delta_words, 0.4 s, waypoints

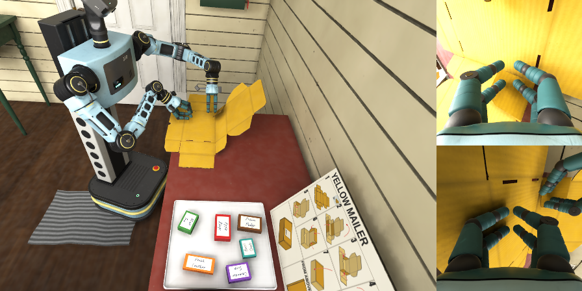R -97 796 1040, 74 67 2, 67 -74 1, 5, tips 19 -7 128, 19 14 130, -19 15 131, -19 -7 128. L 24 773 1066, 4 84 -54, 2 54 84, 14, tips 19 15 131, 19 -15 131, -19 -14 131, -19 15 131. Base. Camera 1594, 5 69 72, 100 -8 0

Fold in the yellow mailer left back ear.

R right 3 down 8 near 1 tipright 1 open 7t500494503i500500500m500500500r500493503 L right 7 down 4 near 5 tipright 1 close 1i500501500m500499501 B500500500
